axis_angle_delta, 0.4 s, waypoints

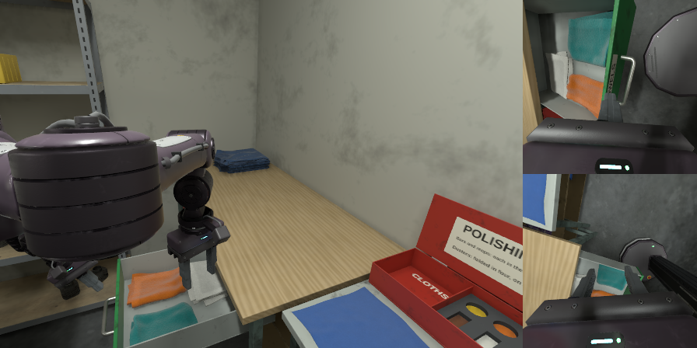R 365 -319 1027, 0 0 -100, -100 -3 0, 53. L 242 36 843, 44 -16 -88, -84 26 -47, 0. Base. Camera 102 -740 1441, 69 64 -34, 69 -72 3

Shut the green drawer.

right position: 0.1 -0.1 -0.1; rotation: 0.89 0.46 -0.02 0.1
left position: -0.3 -0.3 -4.2; rotation: -0.09 -0.84 -0.53 4.5; gripper: 0.0
base: 0.0 0.0 0.0
